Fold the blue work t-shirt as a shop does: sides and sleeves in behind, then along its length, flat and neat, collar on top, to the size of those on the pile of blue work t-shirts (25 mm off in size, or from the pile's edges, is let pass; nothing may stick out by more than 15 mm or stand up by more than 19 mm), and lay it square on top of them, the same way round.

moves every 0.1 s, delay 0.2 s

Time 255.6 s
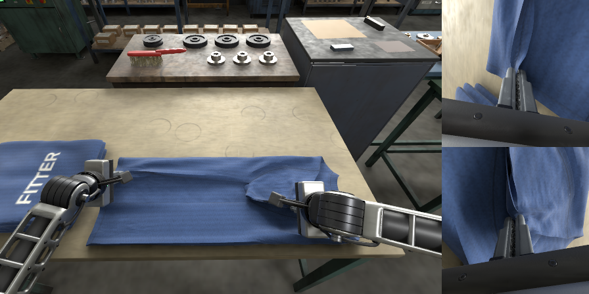C548 R547629314500588548501452588003e613568261 L424631341501573568499568427003e411595233 E500549

R500501496498500500510 L500500496498500500510
R500500497499500500506 L500500497498500500506
R500500498499500500509 L500500498498500500500
R500499499 L500498499498500500507
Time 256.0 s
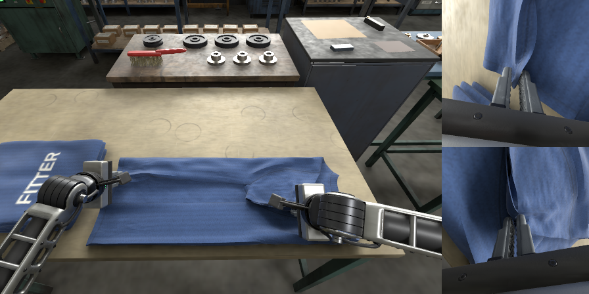C548 R547629313500589545501455589012e613568261 L424631339501575566499566425013e410595232 E500549

R500499499499500500510 L500498499499500500515
R500498498 L500498499499500500500
L500497498498500500500
R500497498498500500500 L500496497497500500500
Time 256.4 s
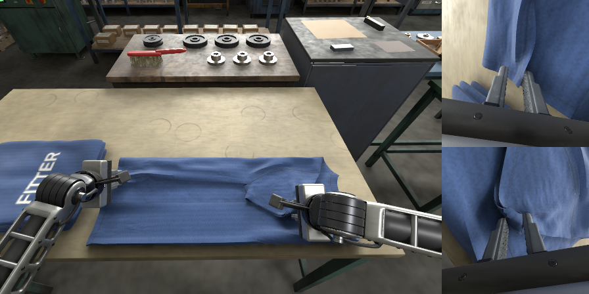C548 R547629312500590544501456590022e613567260 L424630338501577564499564423022e409595233 E500549

R500496496497500500504 L500496495496500500504
R500494494497500500500 L499494493496500500500
R500492493497500500500 L499493491496500500500
R500490493496500500500 L500493491496500500500
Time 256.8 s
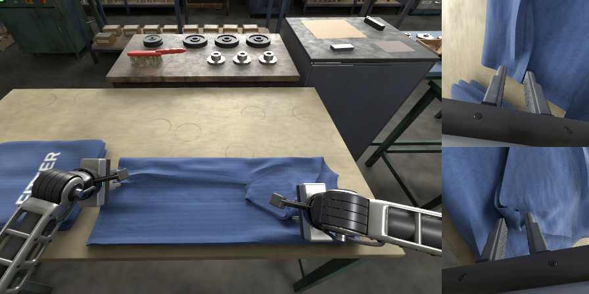C548 R547627310500591541501459591026e613567261 L424629337501580560499560420026e408594234 E500549

R500490494496500500504 L500492492496500500505
R500489495497500500500 L499491494496500500500
R500489497497500500500 L499490496496500500500e498499505
R500488499496500500500 L499490498495500500500e499500510
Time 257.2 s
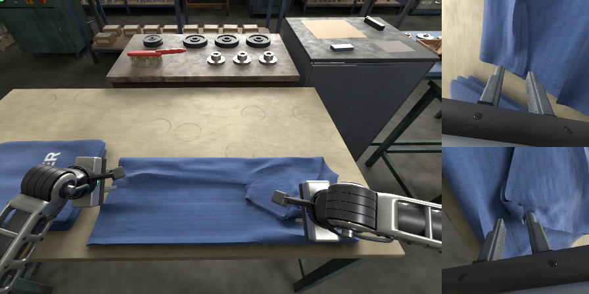C548 R547623307500593536501464593030e614565261 L423625333500583555499555417031e406593234 E500549

R499488500495500500505 L500490500493500500504
R498487501494500500500 L500489501492500500500
R497486502494500500500 L499488501492500500500
R496486502494500500500 L499487500492500500500
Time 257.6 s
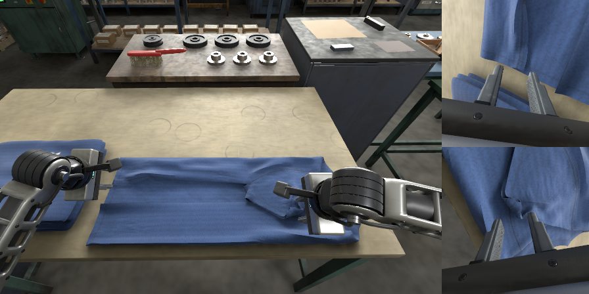C548 R547617307500595530501470595035e614563263 L423620332500588548499548412035e405592238 E500549

R495485503495500500504 L500487500492500500505e492492520
R494484504495500500500 L500486501492500500500e487487522
R494482505494500500500 L500485502492500500500e485484522
R494482506494500500500 L500484503493500500500e487483522
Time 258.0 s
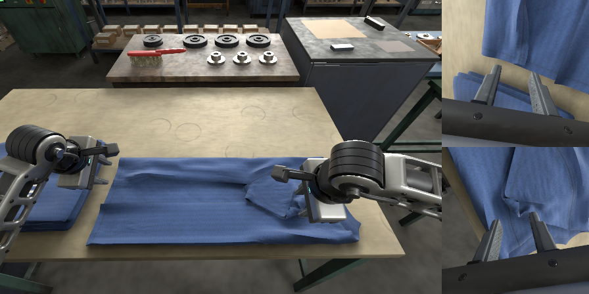C548 R545611308500597522501478597039e612562268 L423615332500593537499537407040e403590247 E500549

R494483506495500500500 L500485502493500500500e489484521
R496489504 L500491501e493490513
R499496502499500500503 L500497501498500500503
L500500500
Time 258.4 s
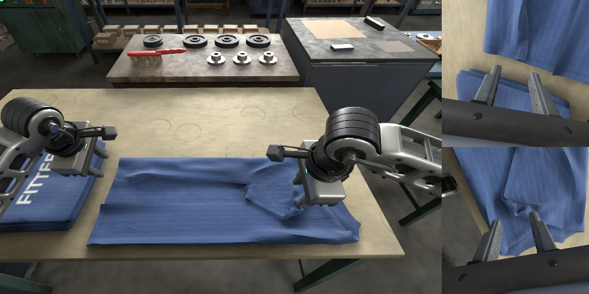C548 R543603310500599514501486599039e609561275 L423608333500596527499527404040e397583257 E500549

hold
hold
hold
R501502500500504500500
R501504500499507500496
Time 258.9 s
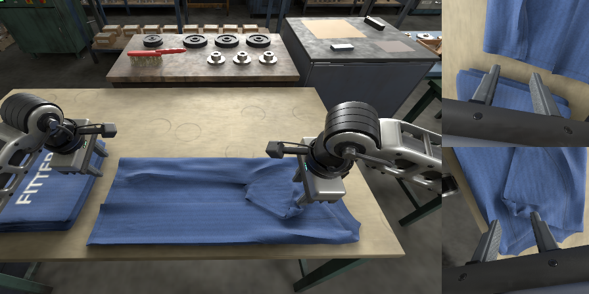C548 R543603311500599514501486599042e608561276 L423608333500597525499525403043e396582258 E500549

R501505500499509501500
R502505500499511501496
R502506500499512501500
R502507500498513501497
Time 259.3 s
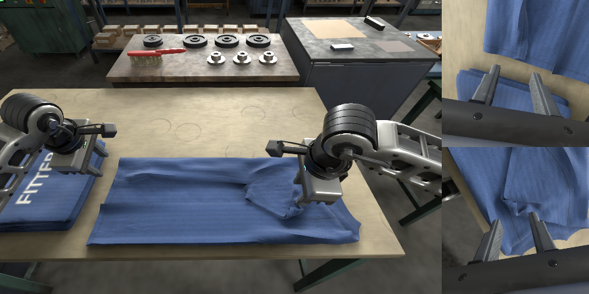C548 R543604311501599513510487599038e608562275 L423608333500597526499526403043e396582258 E500549

R502508500498514501500
R502509500498515501496
R502511500498517501500
R502511500498517501497
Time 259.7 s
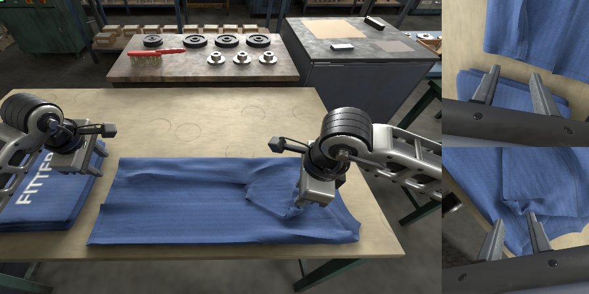C548 R544607311502599510530490595032e608564274 L423608333500597526499526403043e396582258 E500549

R502511501498518501500
R503512500498519501496
R503513500498519501500
R502514500498518502496
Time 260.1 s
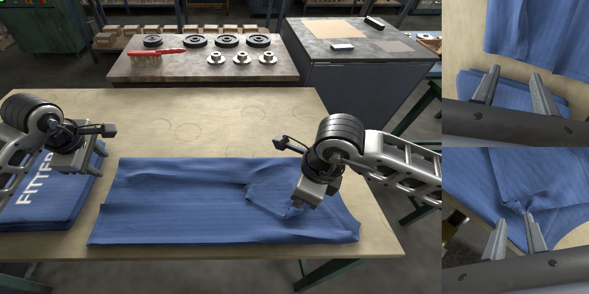C548 R545612311502600506554494584025e607566273 L423608333500597526499526403043e396582258 E500549

R502514500498518502500
R501514500498518501500
R501514500498516501500
R501513500499513501500
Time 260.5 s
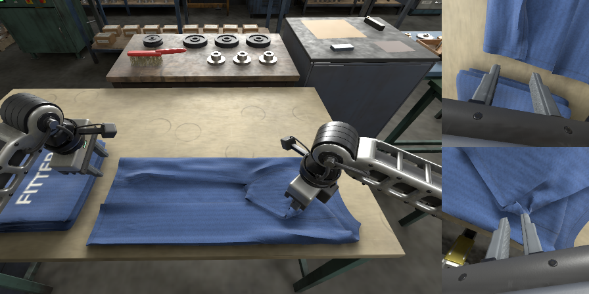C548 R546618311501600502576498565017e606569271 L423608333500597526499526403043e396582258 E500549

R502513500499510500500
R502513500500507500497
R501514500500506500500
R501513500500505500500
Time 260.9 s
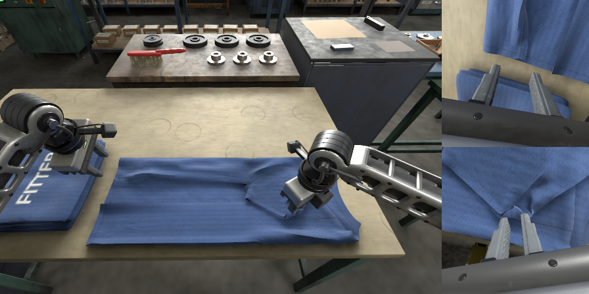C548 R547624311500600500588500548017e605572269 L423608333500597526499526403043e396582258 E500549

R501512500500505500500
R500511500500504500500
R500509500500504500500
R500507500500503500500
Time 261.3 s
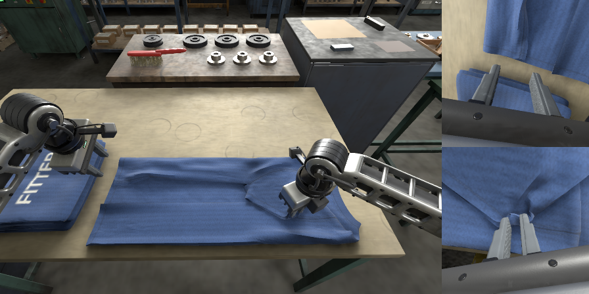C548 R547630311500600500591500541014e604574267 L423608333500597526499526403043e396582258 E500549

R500505500
hold
hold
hold
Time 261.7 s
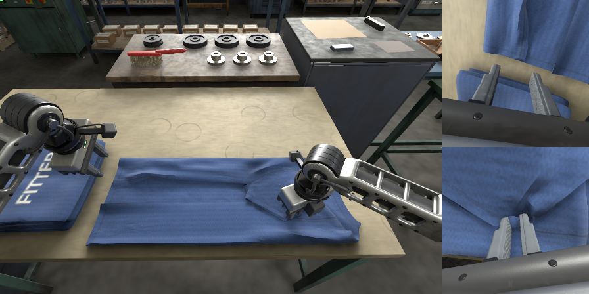C548 R547633311500600500593500537014e604575267 L423608333500597526499526403043e396582258 E500549

R500497500500501500500 L501498502500499499500
R500494500 L502497503499497499500e498496506
R500491500 L503496505499496499500e498494509
R500490500500501500500 L504495506499495499500e499494510
R500489500 L505494506498494499500e501495512
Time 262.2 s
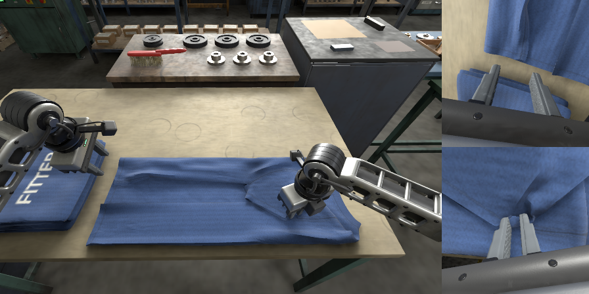C548 R547632311500600500593500536014e604575267 L423607334500597525501525403043e396581259 E500549

R499488500500501500503 L506494507498494499500e502495513
R499486501500502500500 L508494508498494498500e502493515
R499485501500502500503 L509493510498493498497e501491516
R496484500500504500500 L511492511498491498500e503490520
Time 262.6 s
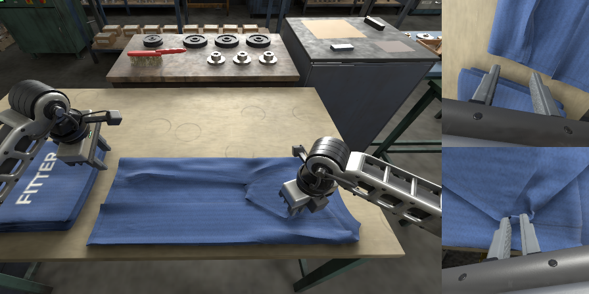C548 R547627311500600500594500535017e605574267 L426605337500597523510523403043e396579264 E500549

R491483500500506500505 L513492513497490498500e506490522
R483480501500508500500 L517492515496489498500e509488526
R476478502500509500505e484500520 L520491517496488498500e510485528
R469478502500509500500e482491530 L523491519496487498500e513483529
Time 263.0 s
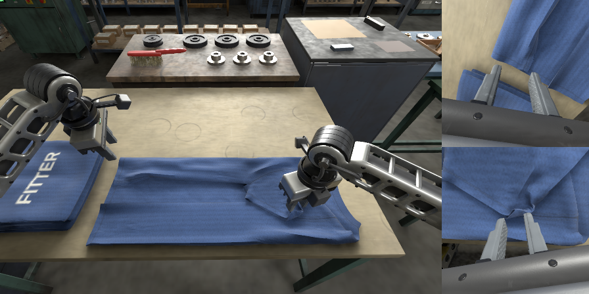C548 R545620311500600500596500529025e604573270 L430602342500598519523518404040e398575273 E500549

R463478503500509500505e479485536 L525491520496487498500e515482529
R459479503500509500500e474482538 L526492519496487498500e517482528
R457480503499510500503e471479537 L527494518496486498497e518481526
R458483504500510500500e469478533 L526495517497486498500e517482523
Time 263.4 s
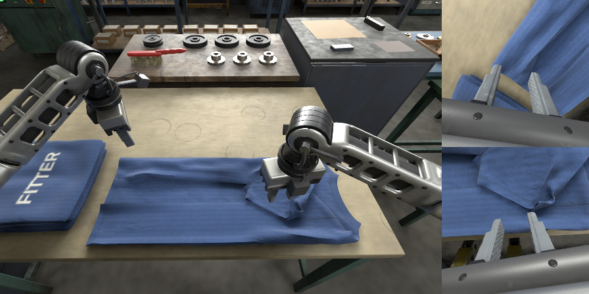C548 R532610312500600500599500515035e596570282 L440598350500599512541511410040e404567286 E500549

R460486504500510501500e469479528 L525496516498487499500e520486520
R460488505500510501500e468479525 L524497514498488499500
R460489506500510500500e466479522 L524498513498488499500
R460490507500510500500e463487516 L523499512499488500500
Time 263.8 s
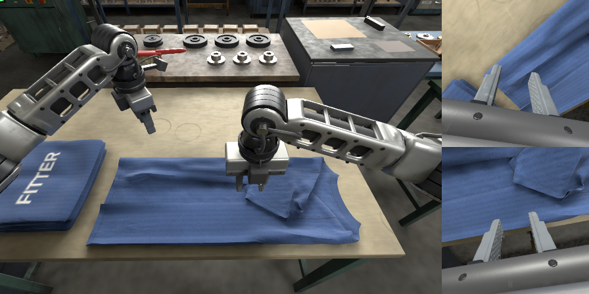C548 R513603314500600500600500500038e582561297 L452595358500600507560506420040e413560296 E500549

R461491508500510501500e462493511 L522499512499489500500
R461492508500510501500 L522499511499490500500
R461493508500509500500 L521499510499490499500
R462494508500508500500 L520499509499490499500
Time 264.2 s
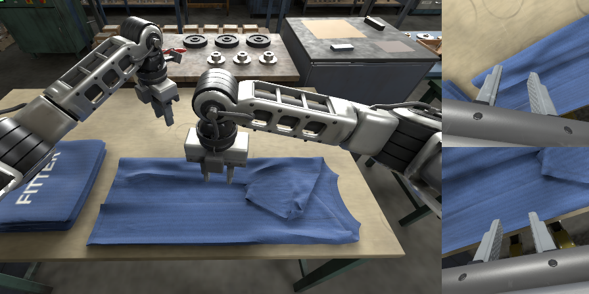C548 R496598317500600500599500485038e566554305 L462595363499600504573503432037e424557302 E500549

R464495508500508501500 L518499508499490500500
R466496508501508501500 L518499507500491500500
R468497508501507500500 L517500506500492500500
R470498508500506500500 L514500505499493500500
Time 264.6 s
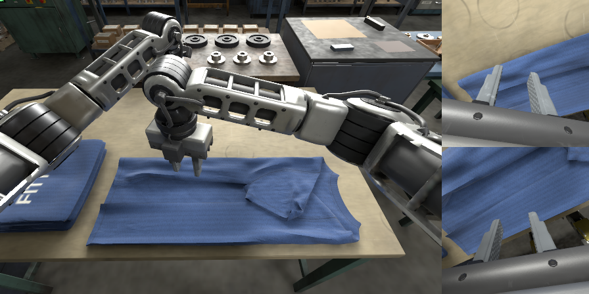C548 R479595320500600499596499472038e549552306 L471594367499600502583501444037e434554306 E500549

R500500500500500500500 L500500500500500500500
hold
hold
hold
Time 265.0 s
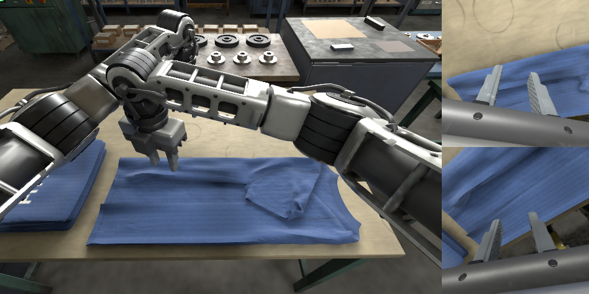C548 R470594323501600499594499465038e539549305 L476594369499600501587501451037e440552307 E500549

hold
hold
R500503500 L500502500
R500509500e500509500 L500509500e500509500
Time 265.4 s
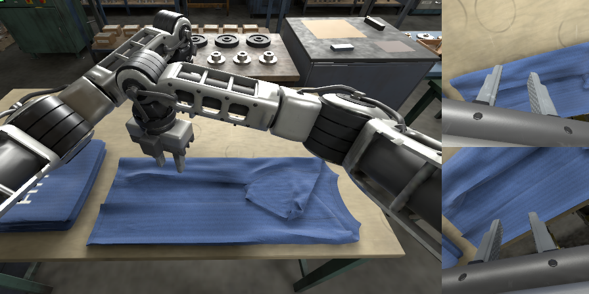C548 R472595322501600500594499466038e541550306 L475594368499600502586501450037e438552307 E500549

R500516500e500518500 L500517500e500518500
R500522500e500523500 L500523500e500523500
R500526500e500524499 L500526500e500523499
R500524500e500521499 L500523500e500521499
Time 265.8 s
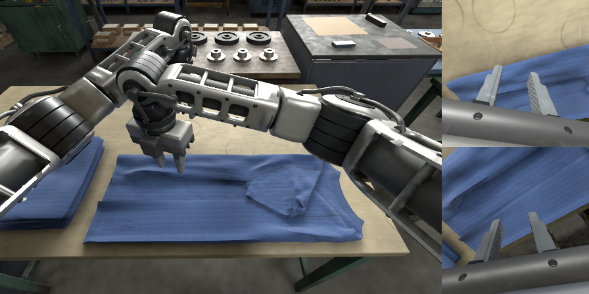C548 R472595322501600500594499466038e541549306 L475595368499600501586501450037e438551307 E500549

R500520500e500519500 L500520500e500519500
R500519500e500518500 L500519500e500519500
R500518500e500518500 L500518500e500518500
R500516500e500517501 L500516500e500517501
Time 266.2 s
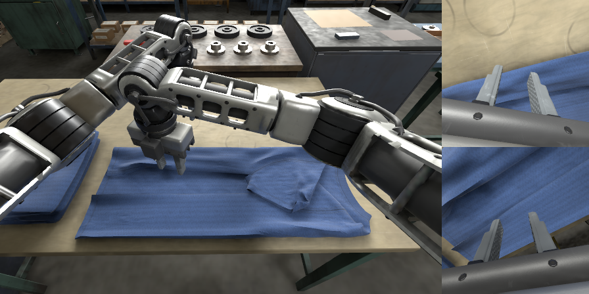C548 R472597322501600500594499466038e541550305 L475596368499600501586501450037e439552306 E500549

R500513500e500517501 L500513501e500517501
R501508500e500511501 L500508500e500512501
R500502500 L500502500
hold
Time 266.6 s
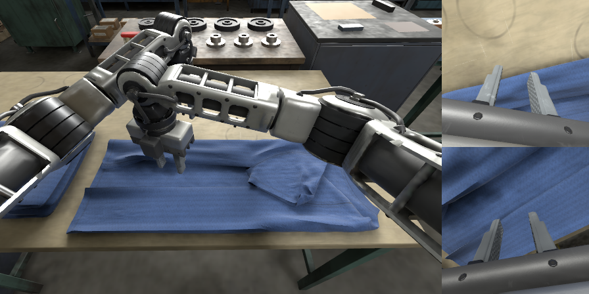C548 R472595322501600500594499466038e541549306 L475595368499600502586501450037e438552307 E500549

hold
hold
hold
B500500506
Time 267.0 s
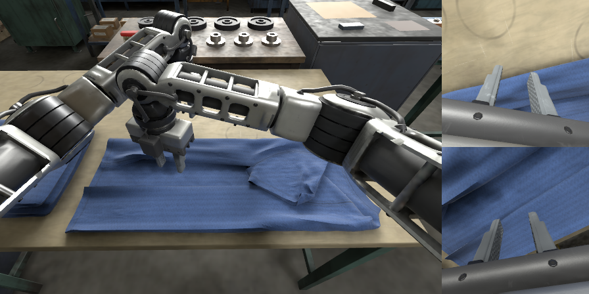C548 R472595322501600500594499466038e541550306 L475594368499600502586501450037e438552307 E500549

B500500518
B500500534
B500500549
R499500500 L498500500 B500500560
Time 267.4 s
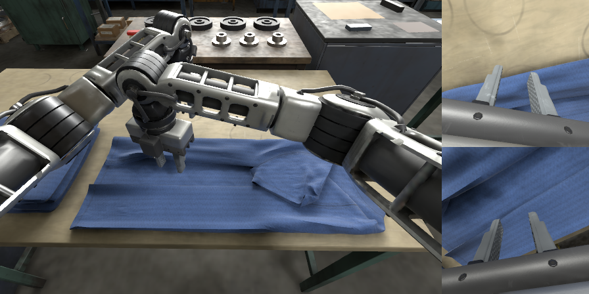C548 R472595322500600500594499466038e542550305 L475594368499600502586501450037e439552307 E500549

B500500566
R499500500 B500500568
L500500499 B500500565
B500500558
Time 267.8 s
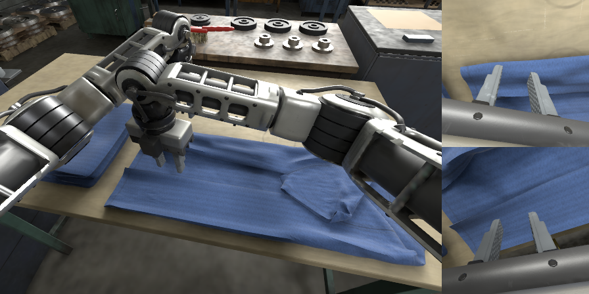C548 R472595322501600500594499466038e543550305 L474594368499600502586501450037e440552308 E500549

B500500548
L501500500 B500500535
R501500500 B500500518
L502500500
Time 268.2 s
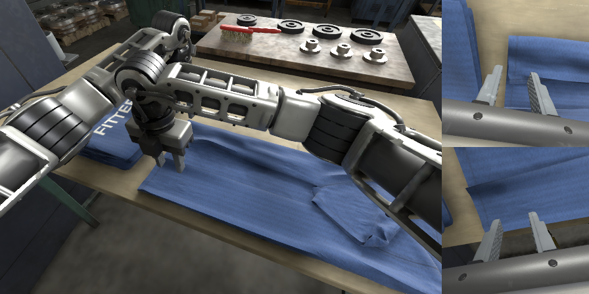C548 R471595322501600500594499466038e542550305 L474594368500600502586501450037e439552307 E500549

R502500500 L502500501
hold
L500500500
hold
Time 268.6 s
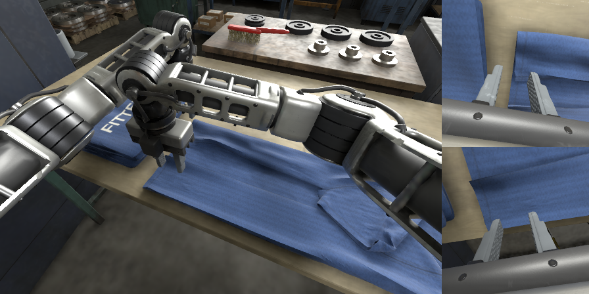C548 R472595322501600500594499466038e541550306 L475594368499600501586501450037e438552307 E500549

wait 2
L500500500 B500500499
B500500495
B500500489
B500500483
B500500477
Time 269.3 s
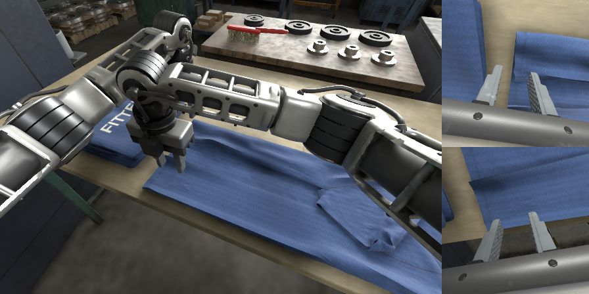C548 R472595322501600500594499466038e541550306 L475594368499600502586501450037e439552307 E500549

L501500500 B500500472
R501500500 B500500466
B500500461
B500500456
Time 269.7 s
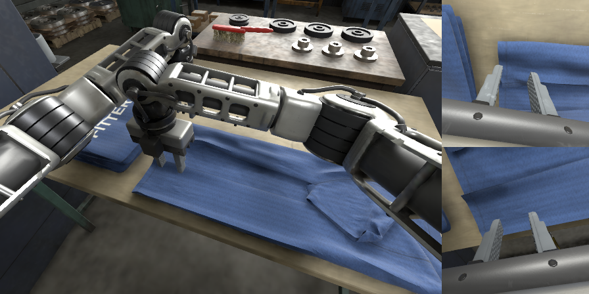C548 R472595322501600500594499466038e541550306 L475594368499600501586501450037e439552307 E500549

B500500452
B500500447
L501500500 B500500442
B500500438
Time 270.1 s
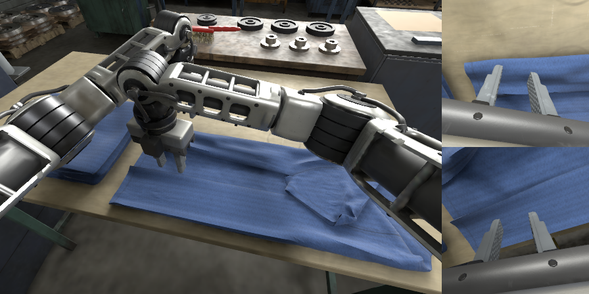C548 R472595322501600500594499466038e541550306 L475594368499600501586501450037e439552307 E500549

B500500435
B500500431
B500500428
R501500500 B500500425
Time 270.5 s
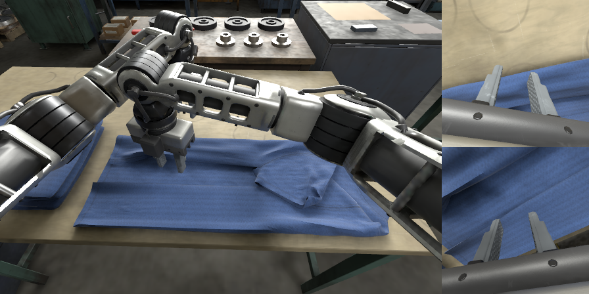C548 R472595322501600500594499466038e541550306 L475594368499600501586501450037e439552307 E500549

B500500422
B500500420
B500500419
B500500418
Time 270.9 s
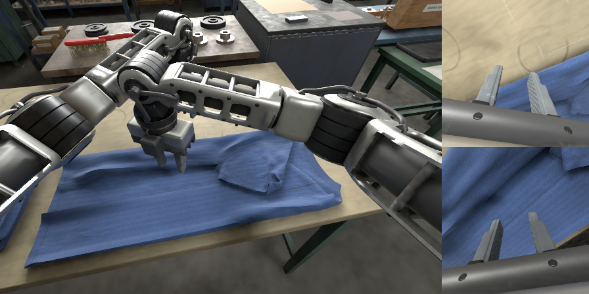C548 R472595322501600500594499466038e542550306 L475594368499600501586501450037e439552307 E500549

L501500500 B500500417
B500500416
B500500416
B500500416
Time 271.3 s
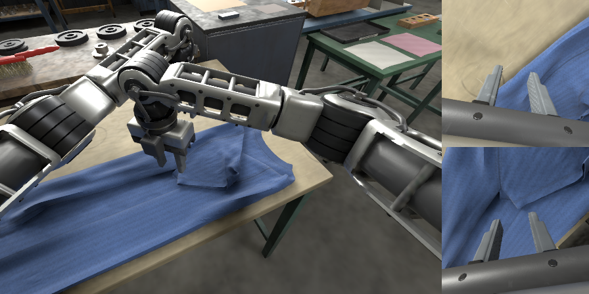C548 R472595322500600500594499466038e542550306 L475594368499600501586501450037e439552307 E500549

B500500417
B500500418
B500500420
B500500421
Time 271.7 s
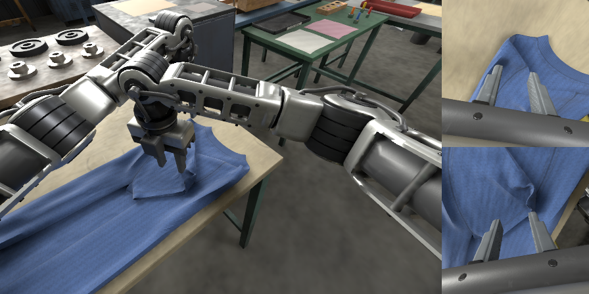C548 R472595322500600500594499466038e542550306 L476594368499600501586501450037e439552307 E500549

B500500424
B500500426
L499500500 B500500429
B500500433
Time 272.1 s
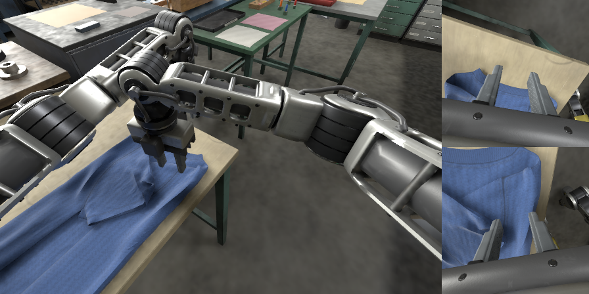C548 R472595322500600500594499466038e542550306 L476594368499600501586501450037e439552307 E500549

B500500436
B500500440
B500500444
B500500449
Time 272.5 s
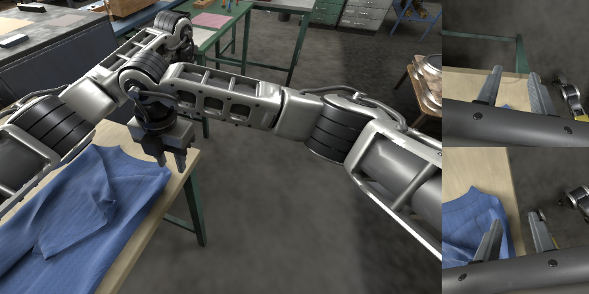C548 R472595322500600500594499466038e542550306 L475594368499600501586501450037e439552307 E500549

R499500500 B500500454
L499500500 B500500459
B500500463
B500500469
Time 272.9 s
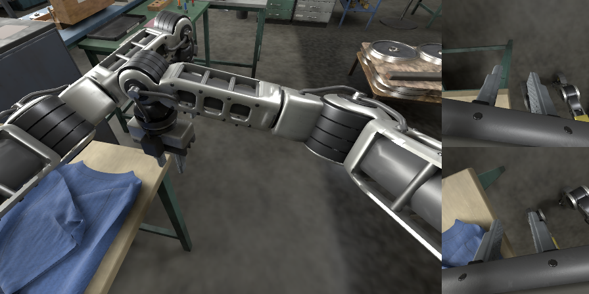C548 R472595322500600500594499466038e541550306 L475594368499600501586501450037e439552307 E500549

B500500475
B500500480
L499500500 B500500485
R499500500 B500500491
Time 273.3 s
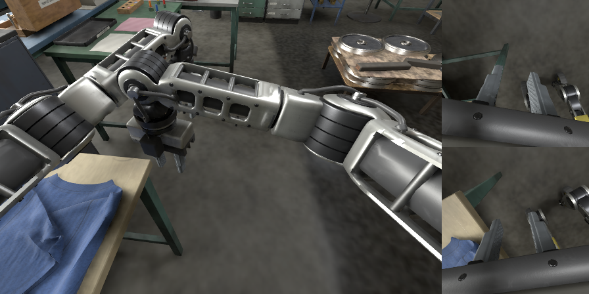C548 R472595322500600500594499466038e541550306 L475594368499600501586501450037e439552307 E500549

B499500497
B492500500
B481500501
B468500500
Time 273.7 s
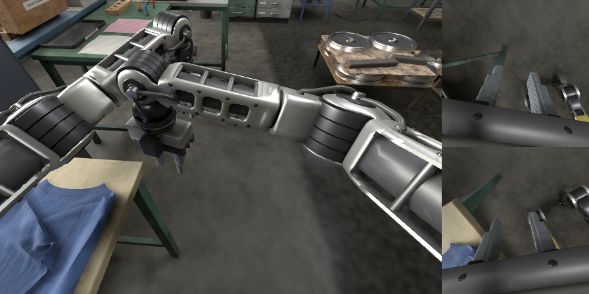C548 R472595322501600500594499466038e541550306 L475594368499600501586501450037e439552307 E500549

B456500500
B447500500
B442500500
B439500500
